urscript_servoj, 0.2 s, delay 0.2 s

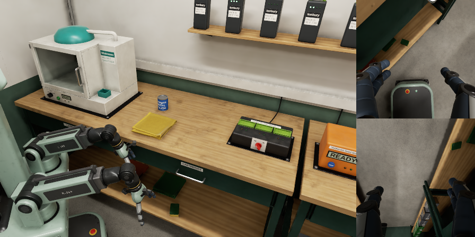R joints 17 105 13 0 -89 -75, 514 -312 802, 26 -8 -96, 53 85 8, 126, tips 0 -75 146, 12 74 147, -12 74 147. L joints -30 110 20 -10 -90 113, 502 -44 851, 38 -3 -92, -8 -100 0, 102, tips 0 60 146, 12 -59 146, -12 -59 146. Torso joints 414. Camera 383 -1127 1821, 28 80 -54, 95 -32 0
servoj([0.2992, 1.8352, 0.013, 0.0039, -1.5561, -1.3021]) # right
rq_move(0) # right
set_thumb([0.000, -0.075, 0.146]) # right
set_index([0.012, 0.074, 0.147]) # right
set_middle([-0.012, 0.074, 0.147]) # right
servoj([-0.5229, 1.9259, 0.020, -0.1677, -1.5658, 1.9800]) # left
rq_move(49) # left
set_thumb([0.000, 0.060, 0.146]) # left
set_index([0.012, -0.059, 0.146]) # left
set_middle([-0.012, -0.059, 0.146]) # left
set_torso([0.414])

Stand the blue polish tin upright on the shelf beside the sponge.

servoj([-0.3905, 2.1058, 0.051, -0.1997, -1.7192, 1.9201]) # left
set_thumb([0.000, 0.061, 0.145]) # left
